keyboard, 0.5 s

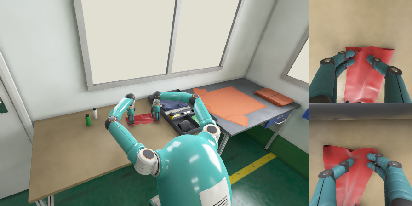R 77 910 1129, 0 100 -1, 52 0 -85, 31, tips 0 -24 145, 12 23 146, -12 23 147. L -131 906 1065, 0 100 0, -37 0 93, 29, tips 0 24 146, 12 -22 147, -12 -23 147. Base. Camera 1727, 5 55 83, 100 -8 0

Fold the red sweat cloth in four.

R> w1 x12 thumb 0 7 -1 index 0 -8 -2 middle 0 -6 -2 L> f7 x1 index 0 -1 -1 middle 0 0 -1
